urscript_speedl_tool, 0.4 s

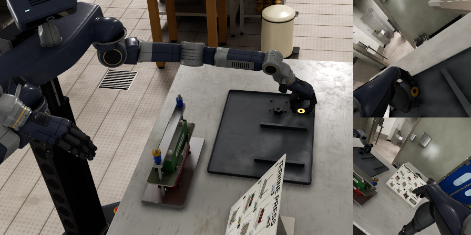R -331 760 814, 20 98 -2, 97 -20 -13, 96, tips 15 -12 123, 21 106 124, 4 106 125, -13 107 122, -28 104 102. L 363 1132 1355, 0 100 1, -100 0 6, 31, tips 15 -21 125, 23 -69 126, 6 -67 126, -10 -40 66, -21 -39 60. Base. Camera 1151, -6 64 77, 100 10 0

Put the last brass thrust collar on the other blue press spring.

speedl(in_tool([0.000, 0.000, 0.000, 0.00, 0.00, 0.00]), a=5) # right
rq_move(0) # right
set_thumb([0.000, 0.000, 0.000]) # right
set_index([0.000, 0.000, 0.000]) # right
set_middle([0.000, 0.000, 0.000]) # right
set_ring([0.000, 0.000, 0.000]) # right
set_little([0.000, 0.000, 0.000]) # right
speedl(in_tool([0.000, 0.000, 0.000, 0.00, 0.00, 0.00]), a=5) # left
rq_move(242) # left
set_thumb([0.000, -0.016, 0.000]) # left
set_index([0.000, 0.021, 0.001]) # left
set_middle([0.000, 0.019, 0.000]) # left
set_ring([0.000, 0.000, 0.000]) # left
set_little([0.000, 0.000, 0.000]) # left
set_base([0.000, 0.000, 0.000])
